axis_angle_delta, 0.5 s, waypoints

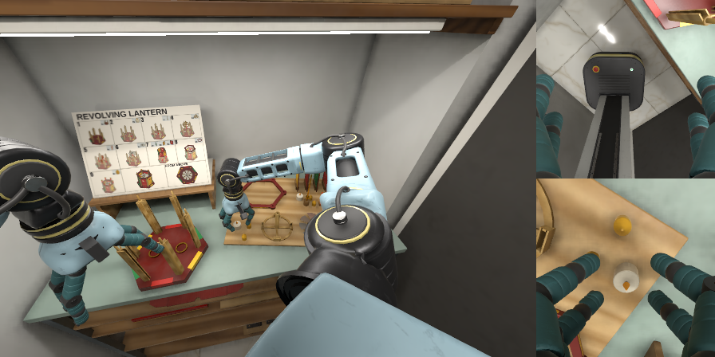R 410 -402 866, 0 0 -100, 52 85 0, 40, tips 19 -28 131, 19 28 131, -19 28 131, -19 -28 131. L 404 -80 1084, 0 0 -100, 0 -100 0, 112, tips 19 66 131, 19 -66 131, -19 -66 131, -19 66 131. Base. Head -60 39. Camera 97 -77 1427, 39 -67 -63, -86 -50 0

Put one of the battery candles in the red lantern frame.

right position: 0.1 0.1 -3.5; rotation: -0.42 0.06 -0.91 0.3; gripper: 4.1; index: 0.0 0.0 0.0; middle: 0.0 0.0 0.0; ring: 0.0 0.0 0.0
left position: 0.0 0.0 0.0
base: 0.0 0.0 0.0
head: 0.1 0.1
